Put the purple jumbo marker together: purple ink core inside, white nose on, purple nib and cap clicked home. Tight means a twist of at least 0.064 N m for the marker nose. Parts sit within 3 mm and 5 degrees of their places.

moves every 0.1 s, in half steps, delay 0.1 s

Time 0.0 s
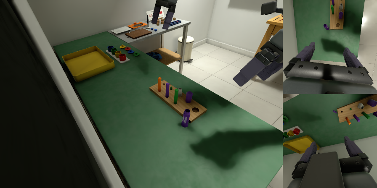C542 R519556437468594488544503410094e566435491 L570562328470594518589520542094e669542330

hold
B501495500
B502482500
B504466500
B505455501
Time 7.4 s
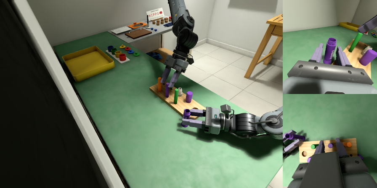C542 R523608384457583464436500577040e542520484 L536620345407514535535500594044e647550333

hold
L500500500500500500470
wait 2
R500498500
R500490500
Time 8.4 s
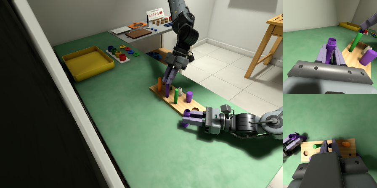C542 R523603384457583464436500577015e541519485 L536620345407514535535500594025e647550333

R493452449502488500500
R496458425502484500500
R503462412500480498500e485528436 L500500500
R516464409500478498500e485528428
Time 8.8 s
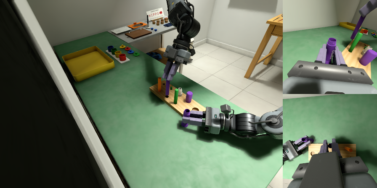C542 R522592373460583461430499571015e539520480 L536620345407514535535500594025e647550333

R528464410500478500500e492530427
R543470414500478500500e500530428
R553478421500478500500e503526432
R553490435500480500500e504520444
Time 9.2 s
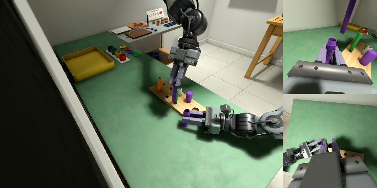C542 R527584353468583455419500558015e537527464 L536620345407514535535500594025e647550333

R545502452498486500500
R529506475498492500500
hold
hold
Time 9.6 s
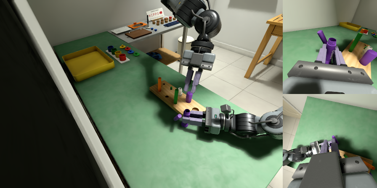C542 R536584342473583451413500549013e537530455 L536620345407514535535500594025e647550333

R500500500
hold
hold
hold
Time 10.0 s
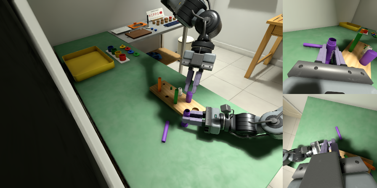C542 R537584342473583451413500549013e537530455 L536620345407514535535500594025e647550333

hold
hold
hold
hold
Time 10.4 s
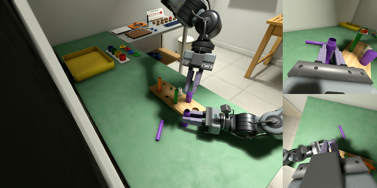C542 R537584342473583451413500549013e537530455 L536620345407514535535500594025e647550333

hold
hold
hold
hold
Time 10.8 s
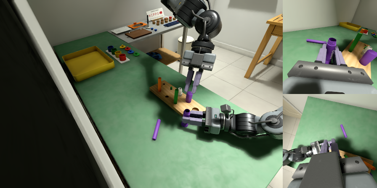C542 R537584342473583451413500549013e537530455 L536620345407514535535500594025e647550333

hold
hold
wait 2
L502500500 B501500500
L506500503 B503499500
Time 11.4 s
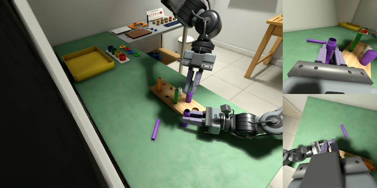C542 R537584342473583451413500549013e537530455 L536620345407514535535500594025e647550333

L510500503 B505498500
L514500505 B507498500
L517500506 B509498500
L519500506 B510497500
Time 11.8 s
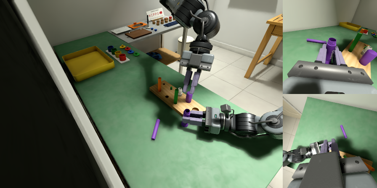C542 R535584342473583451413500549013e535530454 L536620345407514535535500594025e647550333

L521500506 B511496500
L523500508 B513496500
L527500509 B514496500
L527500507 B514496500
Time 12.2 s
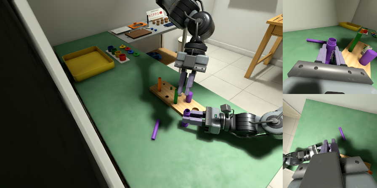C542 R530584340473583451413500549013e531530453 L536620346407514535535500594025e648551334

L529500509 B515496500
L529500511 B515496499
L527500509 B515496499
L527500511 B515496500
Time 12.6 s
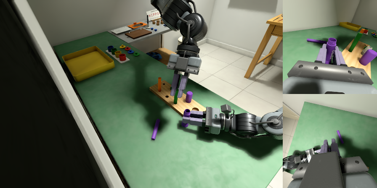C542 R523584338473583451413500549013e524530451 L536620345407514535535500594025e648552334

L529500511 B514496500
L527500509 B513496500
L525500509 B512496500
L521500506 B511497500
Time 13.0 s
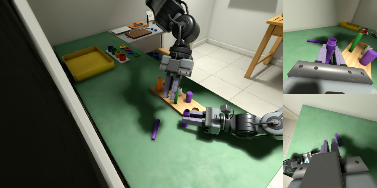C542 R517584336473583451413500549013e518530449 L536620345407514535535500594025e647552335

L517500506 B510497500
L516500504 B508497500
L512500503 B506498500
L510500505 B504499500
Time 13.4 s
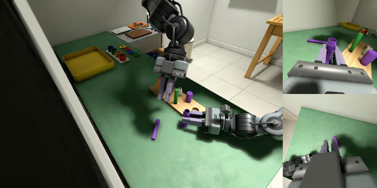C542 R512584334473583451413500549013e514530447 L535620345407514535535500594025e647551335

B503500500
hold
hold
hold
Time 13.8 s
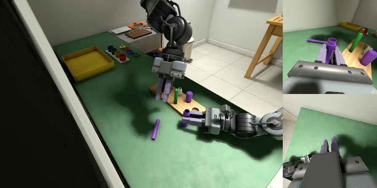C542 R511584334473583451413500549013e512530447 L535620345407514535535500594025e646551335

R498512498504498498527
R495528493510496497500
R489548489519494494500
R485566486527492491500
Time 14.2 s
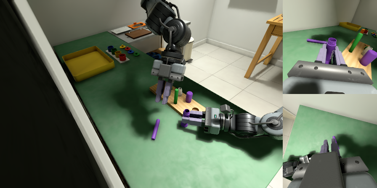C542 R511587333475585454412500548018e513531444 L535620345407514535535500594025e646551335

R484576484531490489500
R482580482534490487500
R482582484534490487500
R484580484532488487500
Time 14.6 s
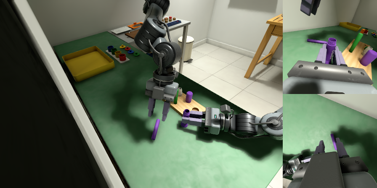C542 R507603330485595473409497541040e515533426 L535620345407514535535500594025e646551335

R485576486530488487500
R485568488528490487500
R487552491521494490500
R490534495513496493500
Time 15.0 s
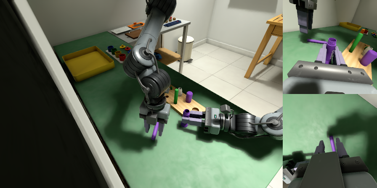C542 R504620326497600494405499532040e518529403 L535620345407514535535500594025e646551335

R496520502506498497500
hold
hold
hold
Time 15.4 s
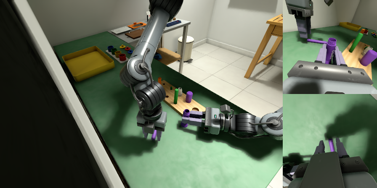C542 R503624326501600500405501530040e521525394 L535620345407514535535500594025e646551335

R498518502
R498536502
R500540500
R500532500
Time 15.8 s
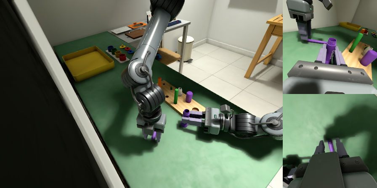C542 R502628326500600500405501530040e522525392 L535620345407514535535500594025e646551335

R498516500
R498504500
hold
R500500500500500502473
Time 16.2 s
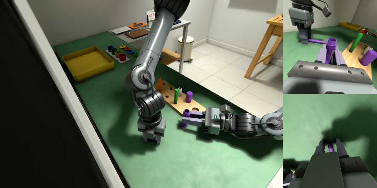C542 R502633326500600500405500530040e525524388 L535620345407514535535500594025e646551335

hold
hold
hold
hold
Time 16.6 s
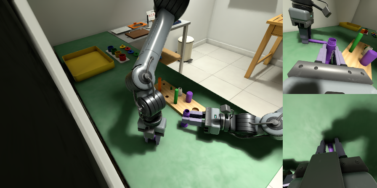C542 R502633326499600499405500530026e524524389 L535620345407514535535500594025e646551335

hold
R500498500
R500490500 L500496500
R500478500 L500492498
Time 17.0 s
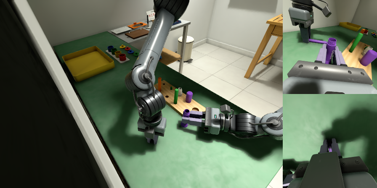C542 R502632326499600500405500530015e524524389 L535620345407514535535500594025e646551335

R504462502496500502500e471508543 L500486496
R505450507489502505500 L501480492
R509450513483502508500 L501478488
R510452515477502510500 L504478484
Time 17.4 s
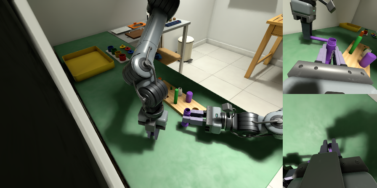C542 R503623327496600494405498531015e519527399 L535616343407514535535500594025e649551335

R514452516470504513500 L502476482
R514450516466504515500 L502476480
R518450516464504514500 L502476480
R519446514464504514500 L502476480
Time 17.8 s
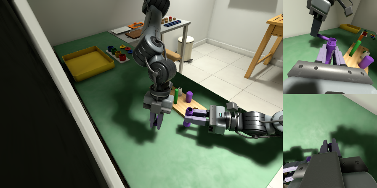C542 R506612330486595472406496534015e514532423 L536611339407514535535500594025e652550336

R519446512464502514500 L502480484
R519444510464502514500 L501488490
R521444508464504514500 L500494496
R523444508464504514500
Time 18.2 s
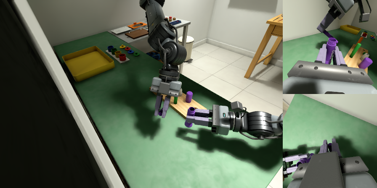C542 R511600333475582449407495537015e512530444 L536607336407514535535500594025e654550335

R523444508462502514500e493482546
R523442508462502516500e498490534
R523442506464502516500
R528444505464502514500
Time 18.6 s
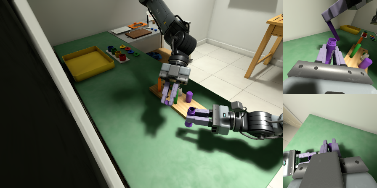C542 R517587335466562430409495540015e511526455 L536607336407514535535500594025e654550335

R530446503462504514500
R532448503462504516500
R538450500464502516500
R542454498464502514500
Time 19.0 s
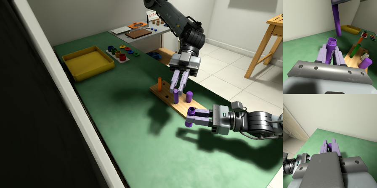C542 R524575336459538417410497543015e517531458 L536607336407514535535500594025e654550335

R547462495462502514500
R551474493464502514500e544534479
R547488493468500513500
R535502492475500509500
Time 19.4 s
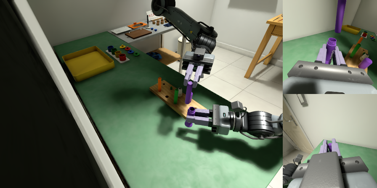C542 R534568335455510411411499545015e526537456 L536607336407514535535500594025e654550335

R521510494485500506500
R510512497
hold
R498504500
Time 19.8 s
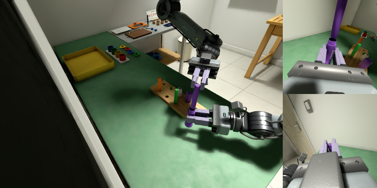C542 R538570334455500411411500545015e532542452 L536607336407514535535500594025e654550335

hold
hold
R500502500
R500504498500500502500
R500508498
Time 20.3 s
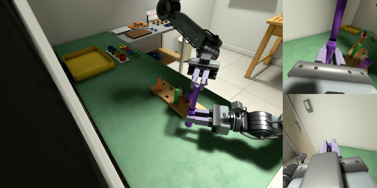C542 R538570334455500411411500545015e532542452 L536607336407514535535500594025e654550335

R500514500
R500518500
R500516500
R500510500
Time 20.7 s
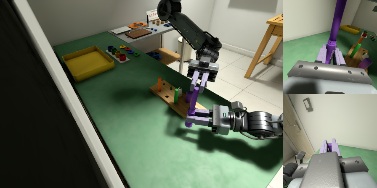C542 R538573334455500411411499545015e533542452 L536607336407514535535500594025e654550335

hold
hold
hold
R500508500
R500518500
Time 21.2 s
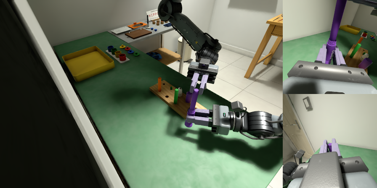C542 R538574334455500411411499545015e534543451 L536607336407514535535500594025e654550335

R502532500
R502546500500500502500
R502554500e520512480
R502554500
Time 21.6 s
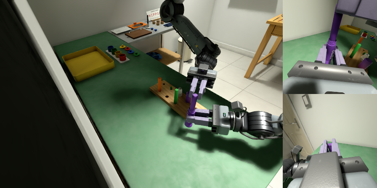C542 R538581334455499411411499545015e537544450 L536607336407514535535500594025e654550335

R500546500
R500536500
R500522500 L500500500
R500514500502500500530
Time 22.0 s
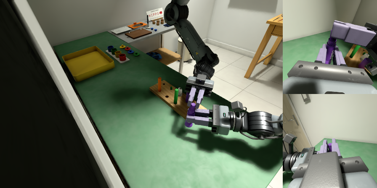C542 R538591334455499411411498545015e541547446 L536607336407514535535500594025e654550335

hold
hold
R500500500
hold
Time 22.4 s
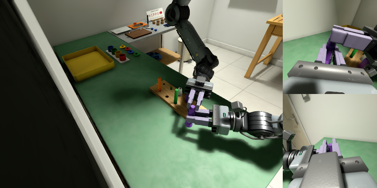C542 R538593334455500411411498545025e542547446 L536607336407514535535500594025e654550335

hold
hold
hold
R500494500504500500500 L500506500
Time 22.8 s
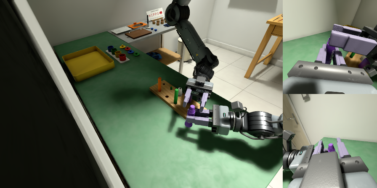C542 R538593334455500411411498545045e542547446 L536607336407514535535500594025e654550335

R502490500510500501500 L500512500
R504484504520500502500 L500522500
R509480509530498503500 L500532500
R514484516533496508500 L498538500
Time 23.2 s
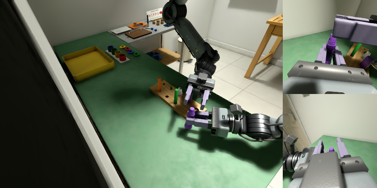C542 R539590334455509411411492544045e539545448 L536611336407514535535500594025e653550334

R518494520535496510500e472486519 L498538500
R519502526535494510500e478486516 L500532500
R519504532533492512500e482486520 L502524500
R514506536533492512500 L500514500
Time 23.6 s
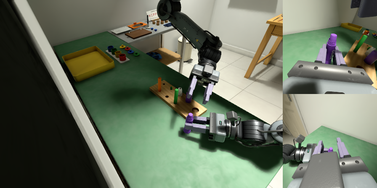C542 R543589339457530415410475536045e533542453 L536618336407514535535500594025e647551331

R512508537535490510500 L500508500
R508508537535490510500
R504506539533488510500 L500502500
R506508539531486509500
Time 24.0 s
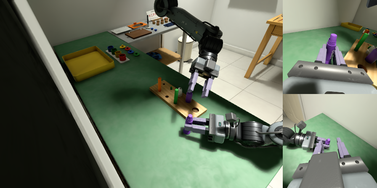C542 R546591348461549422410461520045e530539458 L536620336407514535535500594025e646551329

R504508541531486509500
R502508540533486508500e476480514
R502510540534484506500e473478511
R500512540532482505500
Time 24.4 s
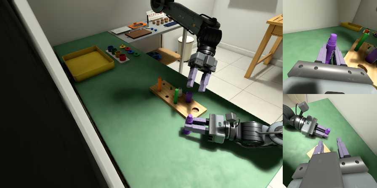C542 R547593357466565432412453499045e525535463 L536620336407514535535500594025e645551329

R500512540532482505500
R500512540532480505500
R498512540530480503500
R498514540530480501500
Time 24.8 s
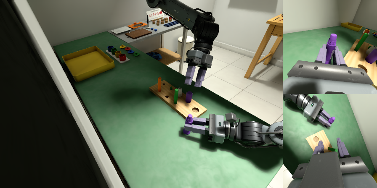C542 R547595366472579445416453475045e520530466 L536620336407514535535500594025e645551329

R496516538530478501500
R496518538528476501500
R496518538528476499500
R496520534526478497500e513496526
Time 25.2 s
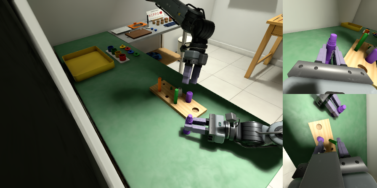C542 R546599374480589459422460451045e515523470 L536620336407514535535500594025e646551329

R495522532524478497500
R494526534526478497500
R493526529526476497500
R491530527527474495500
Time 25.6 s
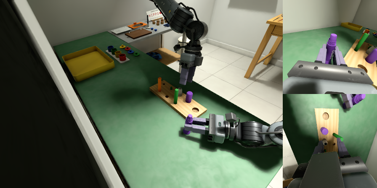C542 R544604381487596475431473433045e519524473 L536620336407514535535500594025e646551329

R491532525527474491500
R492534519527474491500
R492532515525476491500
R495526512519480492500e489512455
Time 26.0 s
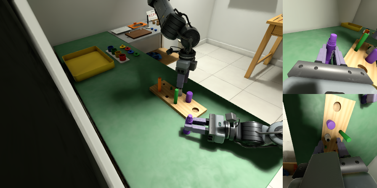C542 R542611386496600492445491417045e521531465 L536620336407514535535500594025e645551330

R495516510513486495500e483500466
R497510506508492497500e488498479
hold
hold
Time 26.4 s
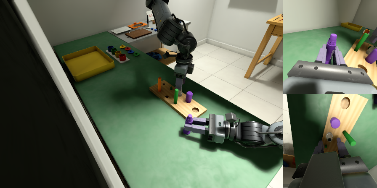C542 R541614387500600500452500412045e519532458 L536620336407514535535500594025e645551329

hold
hold
R504516500
R506534501
R504542500
